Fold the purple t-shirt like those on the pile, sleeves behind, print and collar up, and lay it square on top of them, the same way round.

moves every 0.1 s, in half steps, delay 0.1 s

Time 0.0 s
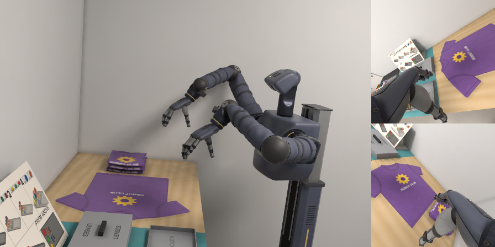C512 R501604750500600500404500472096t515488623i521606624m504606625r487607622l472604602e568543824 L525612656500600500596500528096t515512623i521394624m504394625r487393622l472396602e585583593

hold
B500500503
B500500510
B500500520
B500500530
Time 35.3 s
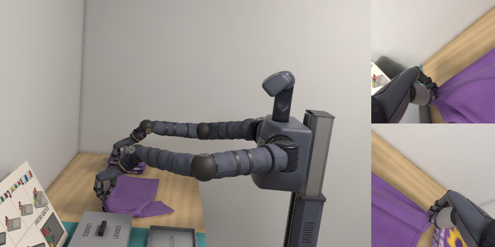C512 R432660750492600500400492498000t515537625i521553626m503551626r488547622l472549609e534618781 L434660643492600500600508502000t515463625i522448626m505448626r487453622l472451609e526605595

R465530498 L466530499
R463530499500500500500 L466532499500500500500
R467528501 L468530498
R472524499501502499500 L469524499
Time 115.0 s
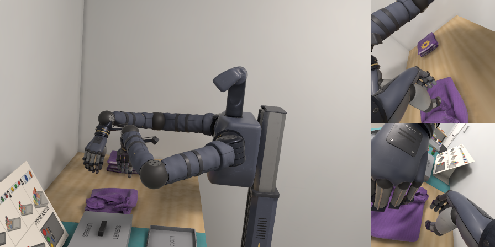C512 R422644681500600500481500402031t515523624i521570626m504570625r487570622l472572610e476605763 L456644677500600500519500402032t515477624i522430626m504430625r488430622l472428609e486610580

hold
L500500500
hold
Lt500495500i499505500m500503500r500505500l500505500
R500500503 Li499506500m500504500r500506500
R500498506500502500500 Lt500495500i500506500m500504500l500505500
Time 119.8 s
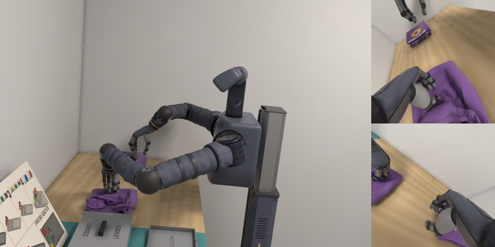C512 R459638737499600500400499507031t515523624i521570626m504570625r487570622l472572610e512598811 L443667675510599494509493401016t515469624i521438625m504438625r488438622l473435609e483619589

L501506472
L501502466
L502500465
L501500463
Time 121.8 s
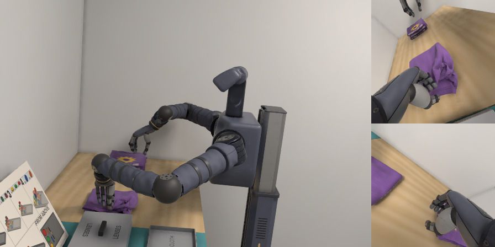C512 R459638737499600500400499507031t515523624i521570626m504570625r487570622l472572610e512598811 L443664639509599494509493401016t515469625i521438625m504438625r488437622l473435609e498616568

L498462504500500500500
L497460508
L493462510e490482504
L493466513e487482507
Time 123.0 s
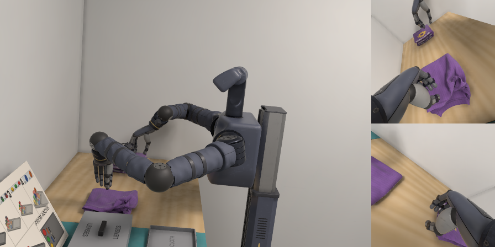C512 R459638737499600500400499507031t515523624i521570626m504570625r487570622l472572610e512598811 L438648648510599494509493401016t515469625i521438625m504438625r488437622l473435609e491610574

L486488535
L486492538
L486494538
L488496534
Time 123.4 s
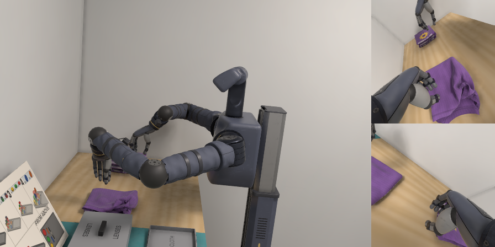C512 R459638737499600500400499507031t515523624i521570626m504570625r487570622l472572610e512598811 L436646656510599494508493401016t515469625i521438625m504438625r488437622l473435609e486609580

L489496527
L493498518
L497500511
L498500504
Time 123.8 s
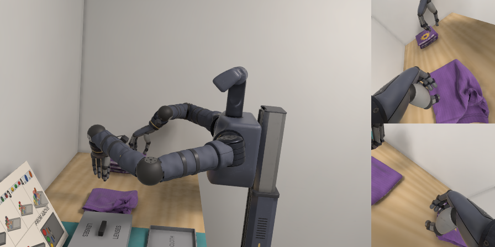C512 R459638737499600500400499507031t515523624i521570626m504570625r487570622l472572610e512598811 L434645661510599494508493401016t515469625i521438625m504438625r488437622l473435609e483609585

hold
hold
hold
L503500503e500490497
L504502507e499496501
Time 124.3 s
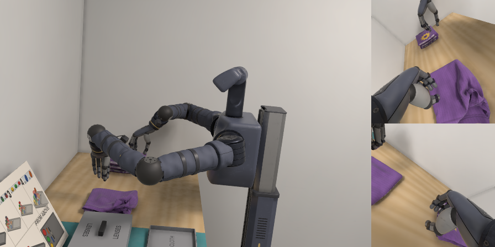C512 R459638737500600500400500507031t515523624i521570626m504570625r487570622l472572610e512598811 L434645662509599494509493401016t515469625i521438625m504438625r488437622l473435609e482608585

L507502510e499498501
L511502517500502500500e498504504
L514504523e498502504
L518506527500502500500e497502506
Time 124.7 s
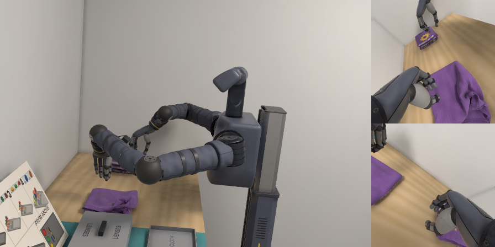C512 R459638737499600500400499507031t515523624i521570626m504570625r487570622l472572610e512598811 L435646664509599494508493401016t515469625i521438625m504438625r488437622l473435609e482608585

L521510527500502500500
L522512529
L522514529500502500500
L523516527
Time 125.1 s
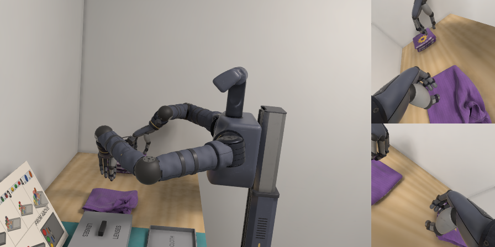C512 R459638737499600500400499507031t515523624i521570626m504570625r487570622l472572610e512598811 L440648670509599494507493400016t515469625i521438625m504438625r488437622l473435609e481609587

L524516522500502500500
L522518517
L522520512
L522522509
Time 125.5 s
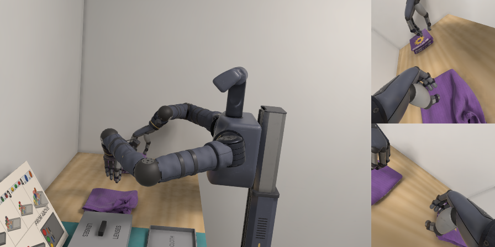C512 R459638737499600500400499507031t515523624i521570626m504570625r487570622l472572610e512598811 L444652675509599493505493400016t515469625i521438625m504438625r488437622l473435609e481611588

L524524508
L525528506
L524532505
L523534503
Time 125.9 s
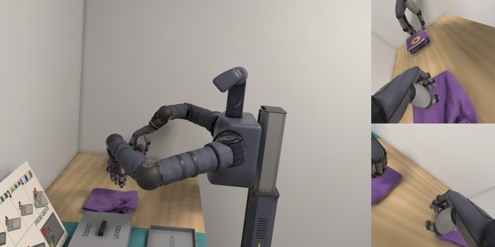C512 R459638737499600500400499507031t515523624i521570626m504570625r487570622l472572610e512598811 L450658677509599493505493400016t515469625i521438625m504438625r488437622l473435609e483615587

L517532500
L513530496
L510528485
L508526473
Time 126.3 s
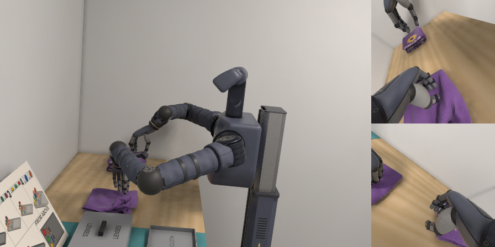C512 R459638737500600500400499507031t515523624i521570626m504570625r487570622l472572610e512598811 L453664676509599493505493400016t515469625i521438625m504438625r488437622l473435609e484618586

L505520468
L504512466
L504506466e519494474
L504502463e519490474
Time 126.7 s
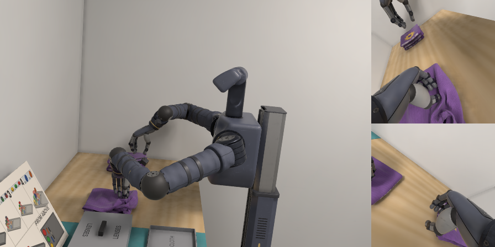C512 R459638737499600500400499507031t515523624i521570626m504570625r487570622l472572610e512598811 L454668669509599494505493400016t515469625i521438625m504438625r488437622l473435609e488620581

L502500462
L502502462
L502502462
L504500460
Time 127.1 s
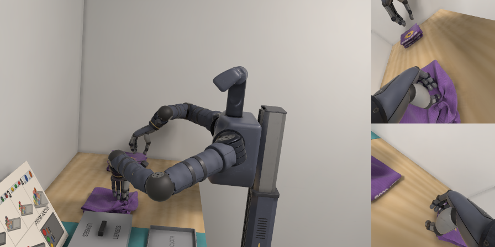C512 R460638737500600500400500507031t515523624i521570626m504570625r487570622l472572610e512598811 L455669661509599494506493400016t515469625i521438625m504438625r488437622l473435609e492618575

L504500460
L504502460
L504502460
L504502460
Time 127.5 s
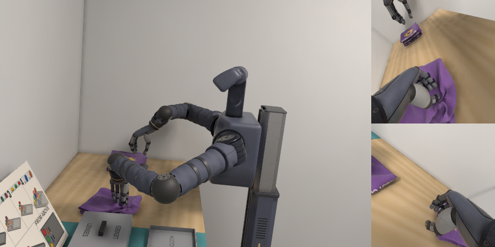C512 R460638737500600500400500507031t515523624i521570626m504570625r487570622l472572610e513598811 L455669653509599494505493400016t515468625i521438625m504438625r488437622l473435609e497617570

L505500462
L505500462
L505502465t500500499
L502500468
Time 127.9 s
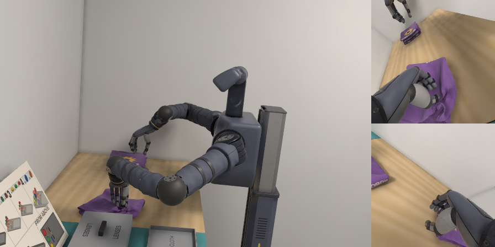C512 R460638737499600500400499507031t515523624i521570626m504570625r487570622l472572610e512598811 L456669643509599494506493400015t515468624i521438625m504438625r488437622l473435609e503616564

L501486472
L499474476t500501500
L498468486
L496464498t500501501e496484498
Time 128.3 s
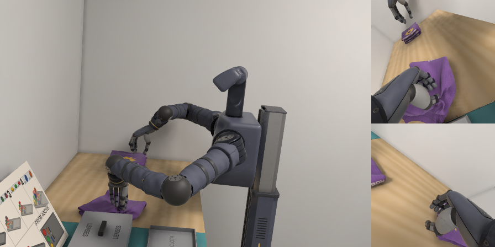C512 R459638737499600500400499507031t515523624i521570626m504570625r487570622l472572610e512598811 L456665638509599494506493400015t515468624i521438625m504438625r488437622l473435609e506615562

L491462505e489480503
L488460508
L486464508
L484468510
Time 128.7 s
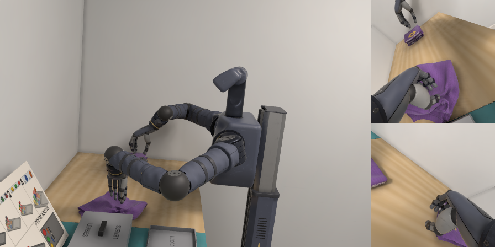C512 R459638737499600500400499507031t515523624i521570626m504570625r487570622l472572610e512598811 L454657640509599493505493400016t515469625i521438625m504438625r488437622l473435609e504611562

L484476510
L484480512
L484482515
L483484517
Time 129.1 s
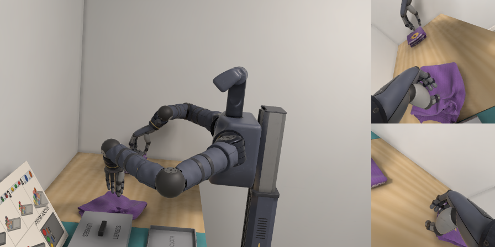C512 R459638737499600500400499507031t515523624i521570626m504570625r487570622l472572610e512598811 L451652642509599493505493400016t515469625i521438625m504438625r488437622l473435609e500610565

L481484518
L478484521
L478486524
L477488525
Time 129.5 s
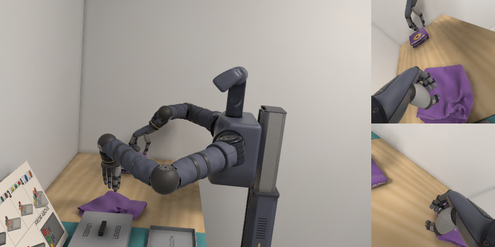C512 R459638737499600500400499507031t515523624i521570626m504570625r487570622l472572610e512598811 L446649646509599494505493400016t515469625i521438625m504438625r488437622l473435609e496609569

L475488526
L474488531
L472490532
L472494532
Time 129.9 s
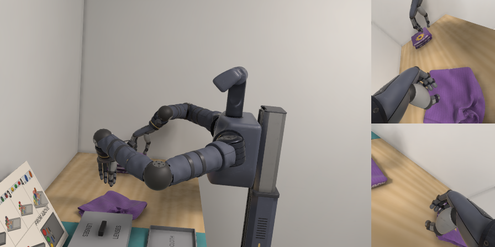C512 R459638737499600500400499507031t515523624i521570626m504570625r487570622l472572610e512598811 L440646653509599494505493400016t515469625i521438625m504438625r488437622l473435609e488609577

L474496531
L475496529
L480498525
L485498519
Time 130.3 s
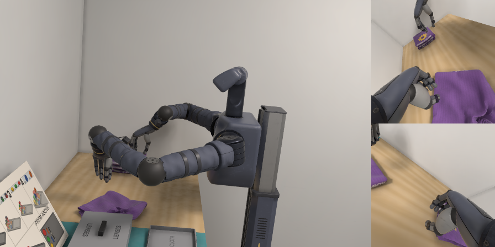C512 R459638737499600500400499507031t515523624i521570626m504570625r487570622l472572610e512598811 L435645659509599493505493400016t515469625i521438625m504438625r488437622l473435609e484608582

L490500512
L493500507
hold
hold
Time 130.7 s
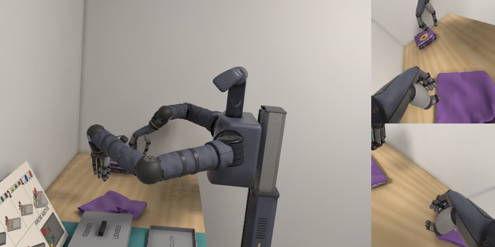C512 R459638737499600500400499507031t515523624i521570626m504570625r487570622l472572610e512598811 L433645661509599493505493400016t515469625i521438625m504438625r488437622l473435609e482608586

hold
R502500496500498500500t500498500i500502500m500503500r500503500l500503500
R503500489500496500500
R506500478499492501500
R508500468499486501500
R509502458500482500500t500499500
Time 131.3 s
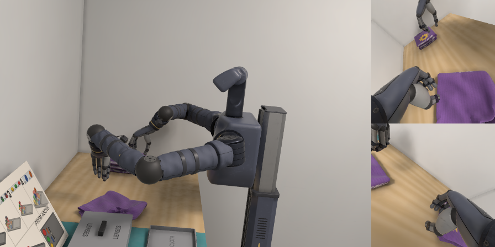C512 R460638734499600500400499504035t515522624i521572626m504573625r487573622l472575610e511598810 L433645661509599493505493400016t515469625i521438625m504438625r488437622l473435609e482608585

R511502448501478501500
R513504438500474503500
R516506432497470503500
R517508431497470503500e465502469
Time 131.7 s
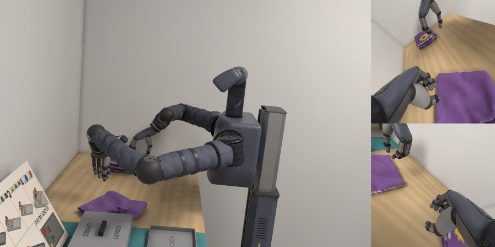C512 R462638723498600500401498487036t515521624i521572626m504573625r487573622l472575610e505599806 L433645661509599493505493400016t515469625i521438625m504438625r488437622l473435609e482608585

R516510430500470503500
R514510431500470503500
R514510431497470503500
R516512432497470503500
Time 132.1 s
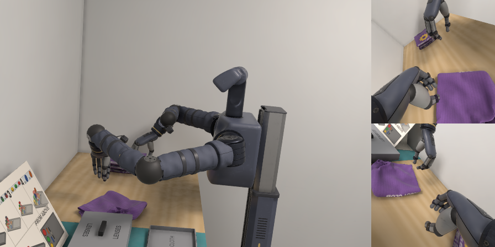C512 R466641706496600498407496463036t515521624i521572626m504573625r487573622l472575610e495601797 L433645661509599493505493400016t515469625i521438625m504438625r488437622l473435609e482608585

R516516432497468503500
R516520430497468503500e470514460
R516524427497468503500e469514453
R516528430497468503500e473522454 L500500500
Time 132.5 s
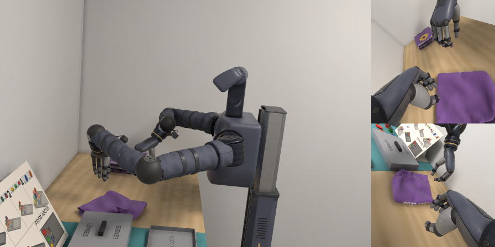C512 R468644693495600496417494445036t515521624i521572626m504573625r487573622l472575610e489603790 L433645661509599493505493400016t515469625i521438625m504438625r488437622l473435609e482608585

R514532434497470503500e477526458
R510534441496472504500e482524464
R508540451497474503500
R505542462497480503500
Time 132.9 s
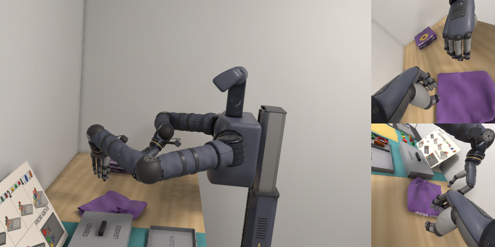C512 R471651679494600493432491427036t515521624i521572626m504573625r487573622l472575610e484608781 L433645661509599493505493400016t515469625i521438625m504438625r488437622l473435609e482608586

R503542472496484501500
R500538480496488501500
R499534487499490501500
R502524493499494501500
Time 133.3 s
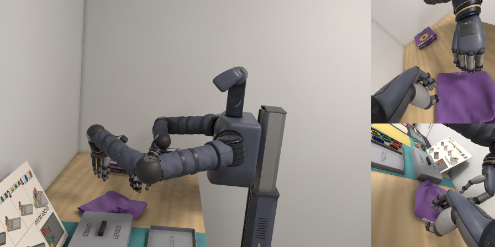C512 R472660672494599491442489419036t515521624i521572626m504573625r487573622l472575610e483614777 L433645661509599493505493400016t515469625i521438625m504438625r488437622l473435609e482608586

R500514497
R501508499
hold
R500500500
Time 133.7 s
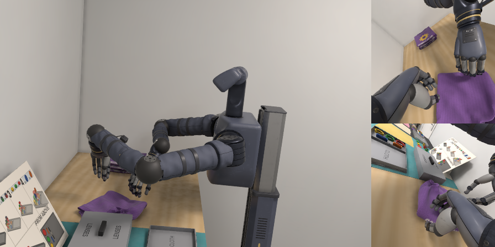C512 R472663671493599490444488418036t515521624i521572626m504573625r487573622l472575610e483617777 L433645661509599493505493400016t515469625i521438625m504438625r488437622l473435609e482608586

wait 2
R499506499
R499512499
R499514499
R499510499
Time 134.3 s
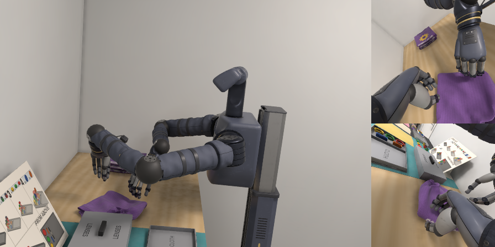C512 R471665670493599490444488418036t515521624i521572626m504573625r487573622l472575610e484618776 L433645661509599493505493400016t515469625i521438625m504438625r488437622l473435609e482608586

R499512499
R497516497
R497520497
R497518497
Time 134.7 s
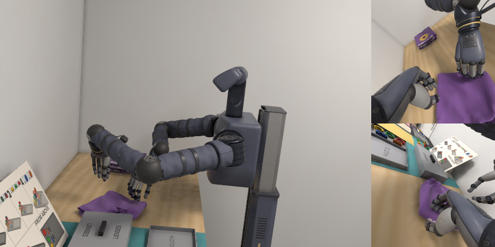C512 R471668670493599490444488418036t515521624i521572626m504573625r487573622l472575610e484620776 L433645661509599493505493400016t515469625i521438625m504438625r488437622l473435609e482608586

R499512499
R499506499
R500504500
hold
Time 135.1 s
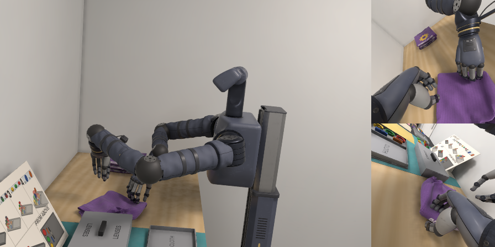C512 R470670670493599490444488418036t515521624i521572626m504573625r487573622l472575610e484621776 L433645661509599493505493400016t515469625i521438625m504438625r488437622l473435609e482608586

R500502500
R500502500
R500502500
R500502500
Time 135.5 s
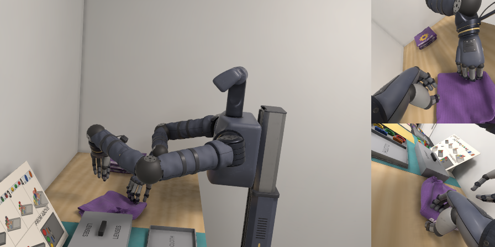C512 R471671670493599490444488418036t515521624i521572626m504573625r487573622l472575610e484622776 L433645661509599493505493400016t515469625i521438625m504438625r488437622l473435609e482608586

R500504500
hold
R500502500
R499502499
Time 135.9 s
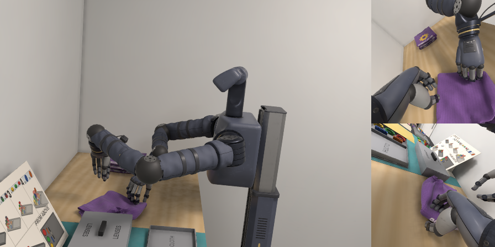C512 R470672670493599490444488418036t515521624i521572626m504573625r487573622l472575610e485622776 L433645661509599493505493400016t515469625i521438625m504438625r488437622l473435609e482608586

hold
R501502499
R501504499
hold
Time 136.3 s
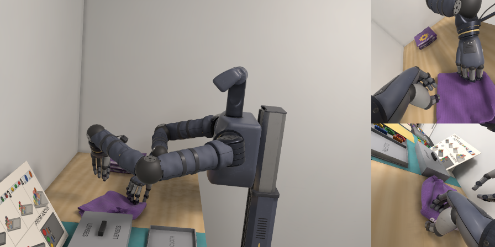C512 R470672669493599490444488418036t515521624i521572626m504573625r487573622l472575610e485622775 L433645661509599493505493400016t515469625i521438625m504438625r488437622l473435609e482608586

R500502500
R500502500
Ri500501499
hold
hold
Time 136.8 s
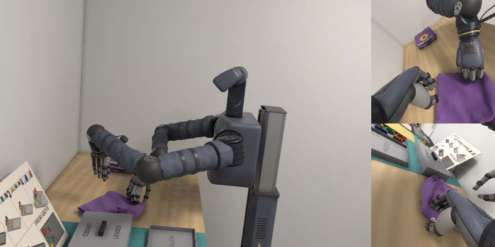C512 R470673669493599490444488418036t515521624i521572625m504573625r487573622l472575610e485623775 L433645661509599493505493400016t515469625i521438625m504438625r488437622l473435609e482608586

hold
Rt500504500i500498501m500496500r500495500l500497500
Rt500505500i500497501m500495500r500494500l500496500
Rt500505500i500497500m500495500
Rt500504500i500494500m500495500r500494500l500496500
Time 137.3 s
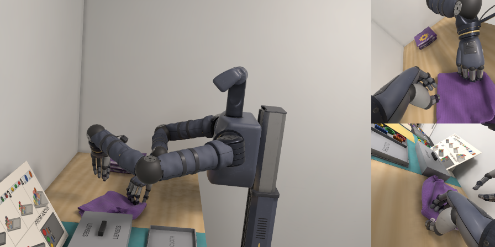C512 R470673669493599490444488418030t515525624i521571626m504569625r487568622l472572610e485623775 L433645661509599493505493400016t515469625i521438625m504438625r488437622l473435609e482608586

Rt500504500i500494500m500495500r500494500l500495500
Rt500504500m500495500r500494500l500495500
Rt500504500i500494500m500495500r500494500l500494500
Rt500504500i500494500m500495500r500494500l500494500
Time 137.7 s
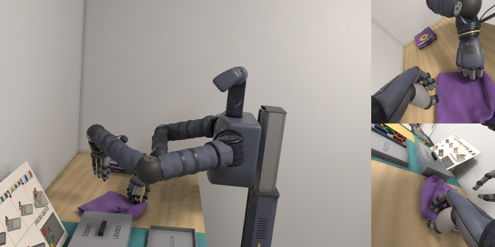C512 R470673669493599490444488418020t515529624i521565626m504564626r487562622l472567610e485623775 L433645661509599493505493400016t515469625i521438625m504438625r488437622l473435609e482608586

R500502500t500504500i500494500m500494500r500494500l500494500
R500504500t500504500i500493500m500494500r500494500l500494500
Rt500505500i500493500m500494500r500494499l500494500
R501504501t500505500i500492499m500494499r500494499l500494500
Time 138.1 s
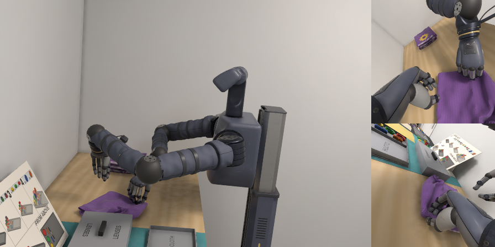C512 R470673669493599490444488418010t515533625i521559626m504558626r487555622l472559610e485623775 L433645661509599493505493400016t515469625i521438625m504438625r488437622l473435609e482608586

Rt500506500i500491499m500494500r500494500l501494500
R500504500t500507499i500492498m500494499r500495500l501494500
R500504500t500508499i500492498m500494499l501494499
R500506500t501508499m500493499
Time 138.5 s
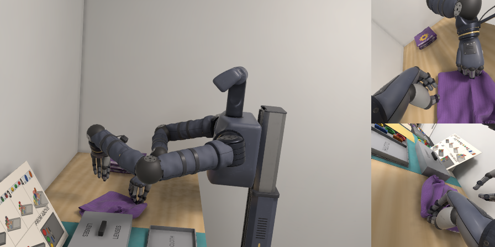C512 R470673669493599490444488418001t514536625i521552626m504553626r487548622l472552610e485623775 L433645661509599493505493400016t515469625i521438625m504438625r488437622l473435609e482608586

Rt501508498i499496499m500498499
Rt502516495i499491497m500496498
Rt503524491i498487495m500494496
Rt504525490i498486494
